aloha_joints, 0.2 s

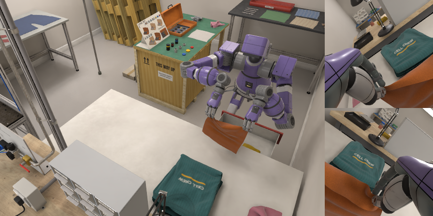R joints 114 36 -76 119 47 -93 76, 538 -64 1052, 17 0 -99, 99 0 17, 0, tips 16 41 122, 22 57 125, 4 56 124, -12 53 121. L joints 77 24 -25 123 25 -113 36, 538 139 1062, 17 0 -98, -98 0 -17, 0, tips 16 -42 122, 21 -57 125, 4 -55 124, -12 -52 122. Torso joints 413. Base. Camera 1580 289 2067, -62 -42 -67, -55 83 -2
[1.352, 0.416, -0.439, 2.139, 0.434, -1.966, 0.628, 0.00, 0.016, -0.042, 0.122, 0.021, -0.057, 0.125, 0.004, -0.055, 0.124, -0.012, -0.052, 0.122, 1.987, 0.633, -1.321, 2.078, 0.818, -1.621, 1.334, 0.00, 0.016, 0.041, 0.122, 0.022, 0.057, 0.125, 0.004, 0.056, 0.124, -0.012, 0.053, 0.121, 0.413, 0.000, 0.000, 0.000]

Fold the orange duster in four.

[1.352, 0.417, -0.439, 2.140, 0.434, -1.965, 0.628, 0.00, 0.017, -0.053, 0.118, 0.020, -0.049, 0.122, 0.004, -0.054, 0.123, -0.013, -0.052, 0.122, 1.987, 0.633, -1.321, 2.078, 0.818, -1.622, 1.334, 0.00, 0.017, 0.052, 0.118, 0.021, 0.048, 0.122, 0.005, 0.054, 0.123, -0.012, 0.053, 0.121, 0.413, 0.000, 0.000, 0.000]
